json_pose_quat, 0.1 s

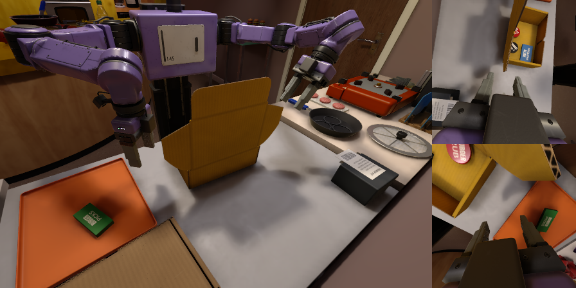R 548 -292 124, 0 1 -100, 78 -63 0, 69. L 632 141 223, -3 -51 -86, -100 0 3, 45. Base. Camera 981 -323 467, -68 40 -62, 49 87 4
{"right": {"position": [0.548, -0.292, 0.124], "rotation": [0.003, -0.902, -0.432, -0.002], "gripper": 0.069}, "left": {"position": [0.632, 0.141, 0.223], "rotation": [0.199, 0.684, -0.679, 0.176], "gripper": 0.045}, "base": [0.000, 0.000, 0.000]}

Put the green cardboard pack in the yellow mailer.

{"right": {"position": [0.569, -0.356, 0.115], "rotation": [0.002, -0.934, -0.356, -0.002]}, "left": {"position": [0.633, 0.141, 0.223]}}
